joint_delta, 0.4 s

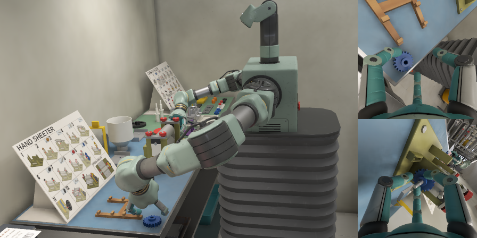R joints 59 64 -75 76 -64 85 58, 474 -304 61, 0 85 -53, 0 53 85, 29, tips 0 -19 146, 22 11 147, -21 11 146. L joints 97 82 -123 107 -66 61 -102, 370 336 60, 5 -67 -74, 6 -74 67, 74, tips 0 45 146, 39 -22 146, -39 -23 147. Torso joints 387. Base. Camera -51 1418 669, 27 -92 -28, -96 -26 -7

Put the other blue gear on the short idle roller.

R499495502517501482520502i498505500m500505501 L499499500498502501497501t500500500i500500500m500501500 B500500500
